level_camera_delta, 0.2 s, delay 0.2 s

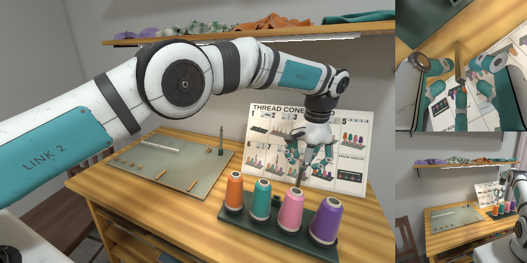R 326 337 483, 4 99 10, 45 -10 89, 45, tips 0 -29 147, 29 -9 147, 18 26 146, -18 25 146, -30 -10 146. Base. Camera 490, -1 42 91, 100 3 0

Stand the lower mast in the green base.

R500525500500500500486t500508500i491502500m496494500r505494500l506503500 B500500500
